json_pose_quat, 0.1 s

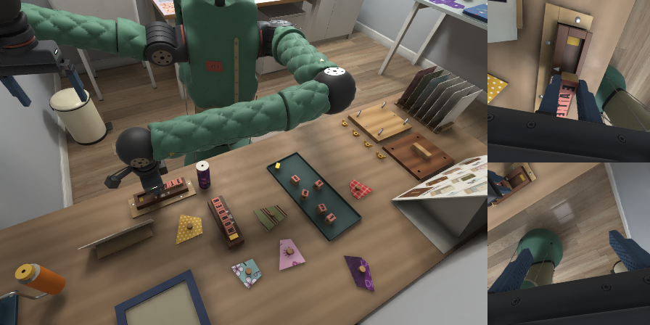R 537 -471 304, 0 0 -100, 0 -100 0, 110. L 656 -298 60, -17 -4 -99, -95 -25 17, 23. Base. Camera 1091 -161 673, -61 18 -78, 22 97 5
{"right": {"position": [0.537, -0.471, 0.304], "rotation": [0.001, -1.000, 0.000, 0.000], "gripper": 0.110}, "left": {"position": [0.656, -0.298, 0.060], "rotation": [0.067, 0.789, -0.609, -0.054], "gripper": 0.023}, "base": [0.000, 0.000, 0.000]}

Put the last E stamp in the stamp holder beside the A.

{"right": {"rotation": [0.000, -1.000, 0.000, 0.000]}, "left": {"position": [0.656, -0.295, 0.056], "rotation": [0.071, 0.791, -0.606, -0.054], "gripper": 0.018}}
